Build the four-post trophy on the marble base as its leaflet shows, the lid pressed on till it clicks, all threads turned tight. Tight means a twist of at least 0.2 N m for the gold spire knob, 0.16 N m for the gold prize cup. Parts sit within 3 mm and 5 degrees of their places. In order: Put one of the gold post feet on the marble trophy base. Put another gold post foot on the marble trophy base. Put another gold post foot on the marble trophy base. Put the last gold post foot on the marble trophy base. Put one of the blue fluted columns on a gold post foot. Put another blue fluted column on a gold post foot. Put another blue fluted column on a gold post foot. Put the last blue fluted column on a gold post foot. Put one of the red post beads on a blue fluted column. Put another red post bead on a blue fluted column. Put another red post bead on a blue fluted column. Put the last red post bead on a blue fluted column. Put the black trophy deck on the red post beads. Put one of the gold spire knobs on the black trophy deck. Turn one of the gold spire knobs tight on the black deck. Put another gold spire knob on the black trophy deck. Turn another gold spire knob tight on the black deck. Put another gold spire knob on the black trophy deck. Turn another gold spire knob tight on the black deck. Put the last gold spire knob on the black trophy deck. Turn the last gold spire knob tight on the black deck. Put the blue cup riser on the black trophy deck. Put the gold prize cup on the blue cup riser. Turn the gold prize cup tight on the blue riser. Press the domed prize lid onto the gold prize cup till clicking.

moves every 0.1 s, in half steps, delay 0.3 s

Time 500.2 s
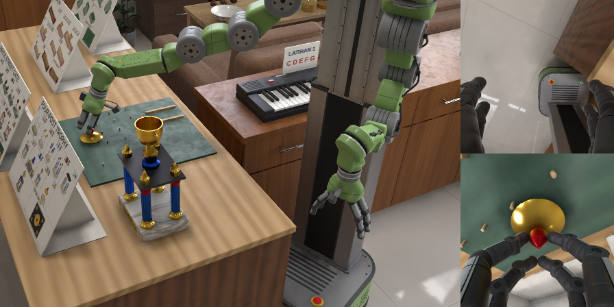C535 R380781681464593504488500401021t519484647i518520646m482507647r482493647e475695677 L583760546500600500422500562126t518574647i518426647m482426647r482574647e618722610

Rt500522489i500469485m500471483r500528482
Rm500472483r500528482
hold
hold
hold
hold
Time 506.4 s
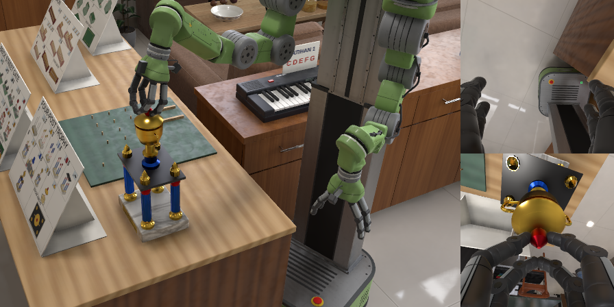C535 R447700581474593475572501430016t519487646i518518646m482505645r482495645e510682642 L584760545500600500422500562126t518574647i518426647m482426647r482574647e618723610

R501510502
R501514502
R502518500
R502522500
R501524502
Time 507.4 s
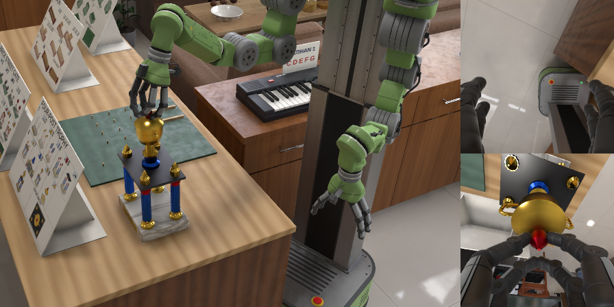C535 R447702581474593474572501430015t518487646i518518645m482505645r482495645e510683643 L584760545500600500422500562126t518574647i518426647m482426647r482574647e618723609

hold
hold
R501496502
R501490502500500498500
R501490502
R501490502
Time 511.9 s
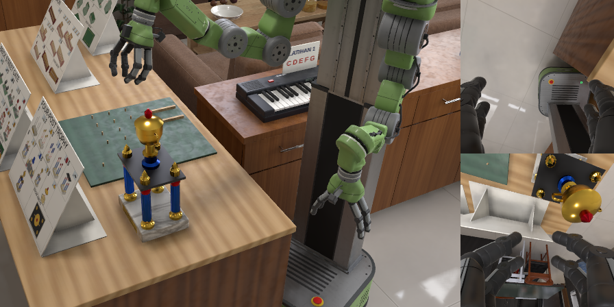C535 R431684604470590468572499431038t519473646i518527647m482527647r482473647e501677652 L584760546500600500422500562126t518574647i518426647m482426647r482574647e618723610

hold
R502498500
hold
hold
hold
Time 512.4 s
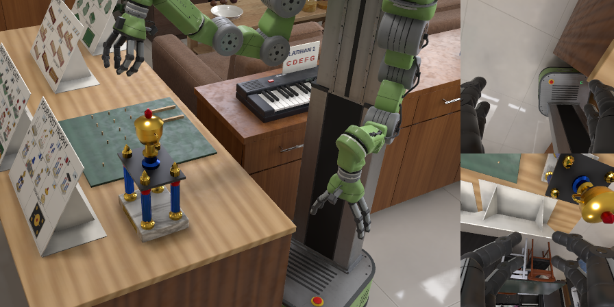C535 R427683610469589468572500431038t519473646i518527647m482527647r482473647e500677655 L584760546500600500422500562126t518574647i518426647m482426647r482574647e618723609

hold
hold
hold
hold
hold
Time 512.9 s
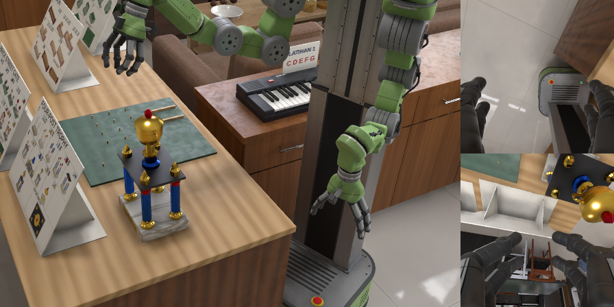C535 R427683610469589468572500431038t519473646i518527647m482527647r482473647e500677655 L584760546500600500422500562126t518574647i518426647m482426647r482574647e618723610

hold
hold
hold
hold
hold
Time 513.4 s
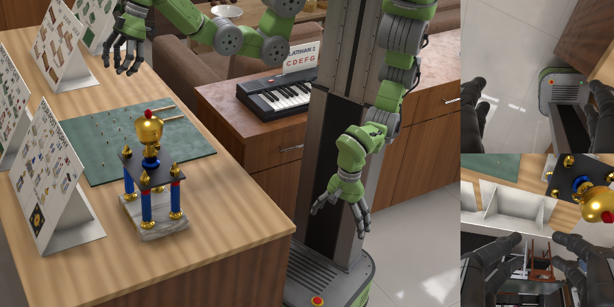C535 R427683609469589468572500431038t519473646i518527647m482527647r482473647e500677655 L584760546500600500422500562126t518574647i518426647m482426647r482574647e618723610

done
